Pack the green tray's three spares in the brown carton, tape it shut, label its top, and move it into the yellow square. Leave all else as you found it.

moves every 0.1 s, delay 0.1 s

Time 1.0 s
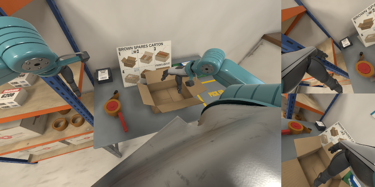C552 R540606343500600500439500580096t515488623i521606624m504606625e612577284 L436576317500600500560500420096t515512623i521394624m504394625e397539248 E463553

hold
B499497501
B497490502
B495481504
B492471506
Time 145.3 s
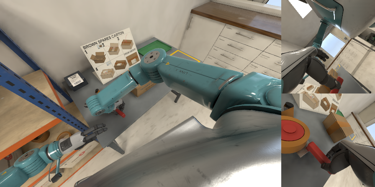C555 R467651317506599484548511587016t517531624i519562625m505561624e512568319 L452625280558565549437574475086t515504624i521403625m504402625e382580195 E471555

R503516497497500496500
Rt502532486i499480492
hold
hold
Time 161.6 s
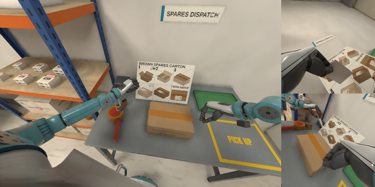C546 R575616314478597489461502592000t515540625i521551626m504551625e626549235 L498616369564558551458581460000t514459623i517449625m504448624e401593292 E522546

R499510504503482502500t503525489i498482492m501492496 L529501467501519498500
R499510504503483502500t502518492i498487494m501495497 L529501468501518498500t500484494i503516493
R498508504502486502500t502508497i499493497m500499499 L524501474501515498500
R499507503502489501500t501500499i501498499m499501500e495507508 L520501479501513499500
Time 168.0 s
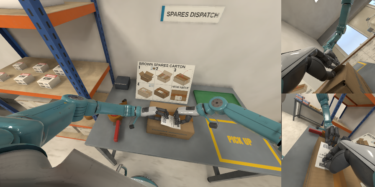C546 R552638323479597485415489552000t514541620i523549625m503546623e607571257 L534635328586550489450587507024t516474624i521435625m504434625e431589313 E522546

hold
L499500501t499502500i500496500m500497500
L490497503t499509500i500491500m500491500
Ri499499500 L481495504t500514500i500486500m500486500
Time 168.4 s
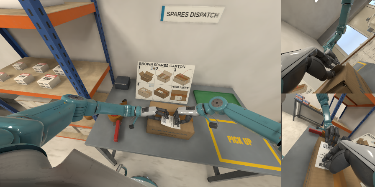C546 R552638323479597485415489552000t514541620i523549625m503546623e607571257 L532634328586550489450586507030t515476624i521431625m504431625e430589313 E522546

L477493504t500517500i500484500m500483500
L477492503t500518500i500483500m500483500
L478491502t500524499i500483500m500483500
R502504499 L479489500t500526498i500484500m500484500
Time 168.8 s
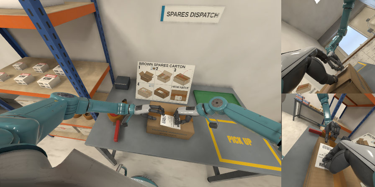C546 R552638323479597485415489552000t513540620i522548625m503546623e607571257 L522630329586550489450587507071t515495625i521409626m504409625e421585313 E522546

R500497499 L479488499t500523496
R496490500 L479488499t501518495e480486500
R485490503i500499500 L479488498t501512495
R476497504t501512496i499492497m501496498e492496510 L480485498t500497501
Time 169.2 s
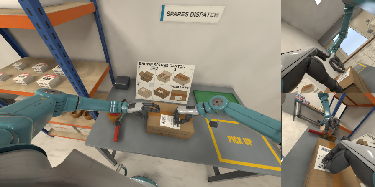C546 R549635323479597485415490552000t512540620i522548625m501552626e607569258 L513625328586550489450586506096t516518621i521399626m504399625e411579312 E522546

R480508503t503523490i498484492m502491495 L479486497t499491503
R489514502t504527486i497481490m502490494 L481487498t499490504
R496511501t504518491i499487493m502493496 L489492499
R498505500t503510495i501494497m501497499
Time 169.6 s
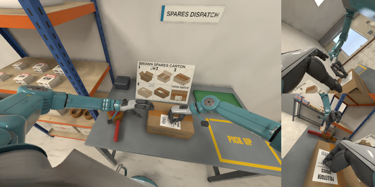C546 R544638324479597485415490552000t511545619i519543623m502548624e603571261 L506619328586550489450586507095t515508624i521399626m504399625e404574311 E522546

R496498500t501503498i502500500m501500501
R492491500t500495501i502505502m500503502 L500501501
R482491502t499494501i500506502 L499500500
R475496504
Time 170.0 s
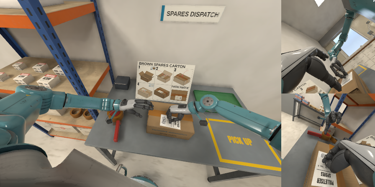C546 R538635325479597485415490552000t511542619i523547624m502551626e602569262 L506619327586550489450587507094t515507624i521399626m504399625e404574311 E522546

R478507504
R488515502t501504499i499497499m501498499
R496512501t502493503i500503501m501501500
R501504499i500503501m500502502
